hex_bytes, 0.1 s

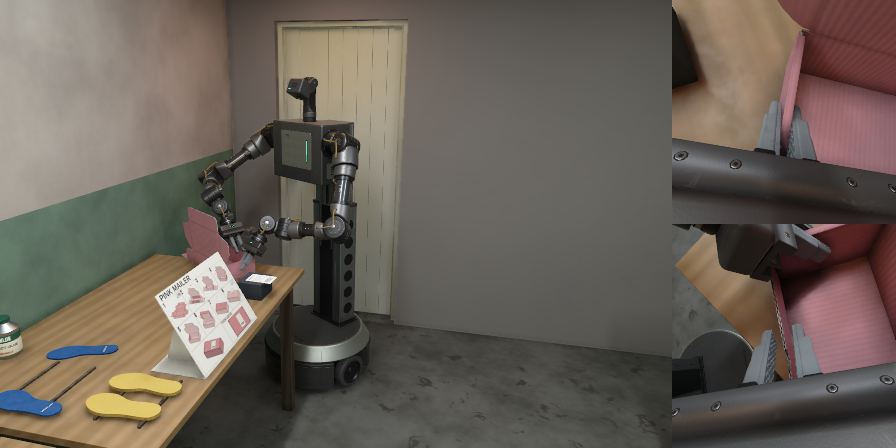R -419 739 2093, 43 78 -46, -75 3 -66, 20. L -387 769 1965, -49 75 -44, -67 -1 74, 8. Base. Camera 816, 0 28 96, 100 -1 0

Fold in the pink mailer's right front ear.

77C80374877C82B87C7558217F480B7C07FC846FFF800800800
